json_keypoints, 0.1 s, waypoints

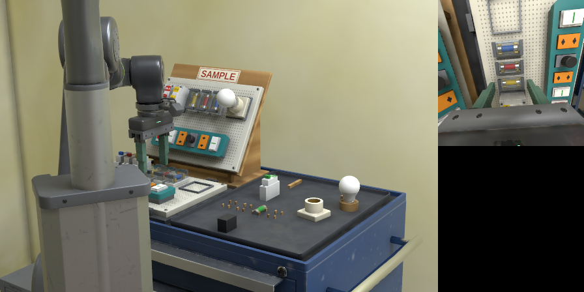R 595 -280 63, 0 0 -100, -54 84 0, 65. Base. Camera -986 140 547, 90 -34 -26, -36 -93 -2
{"arm": {"points": [595.7, -279.7, 182.7, 618.6, -315.7, 62.7, 572.3, -244.1, 62.7]}, "base": [0.0, 0.0, 0.000]}

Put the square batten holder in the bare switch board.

{"arm": {"points": [547.3, -316.3, 212.0, 576.9, -346.9, 92.0, 517.3, -286.0, 92.1]}, "base": [-0.1, 0.2, 0.000]}
